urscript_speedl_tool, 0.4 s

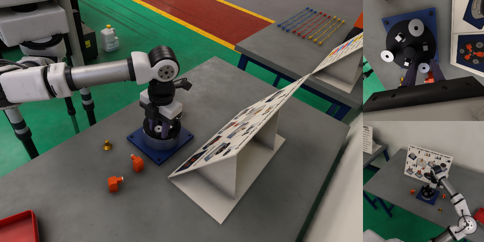R -6 526 480, 0 100 0, 79 0 -61, 35. Base. Camera 1467, 8 71 70, 99 -12 0

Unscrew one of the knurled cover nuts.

speedl(in_tool([-0.001, 0.000, 0.000, 0.00, -0.01, 2.24]), a=5)
rq_move(175)
set_base([0.000, 0.000, 0.000])
